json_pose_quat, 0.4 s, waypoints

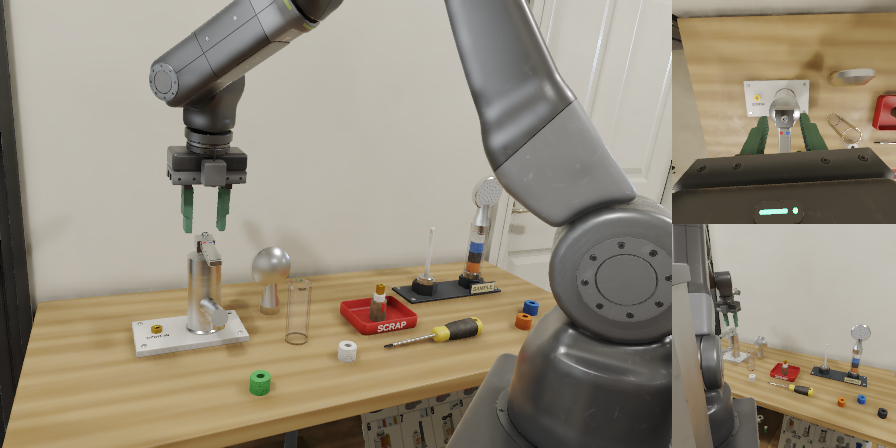R 640 -43 195, 11 -7 -99, -49 -87 0, 42. Base. Camera 91 495 415, 48 -84 -26, -85 -51 8
{"arm": {"position": [0.640, -0.043, 0.195], "rotation": [0.018, 0.965, -0.255, 0.064], "gripper": 0.042}, "base": [0.000, 0.000, 0.000]}

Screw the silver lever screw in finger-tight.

{"arm": {"position": [0.640, -0.043, 0.197], "rotation": [-0.005, 0.993, 0.109, 0.052], "gripper": 0.030}}
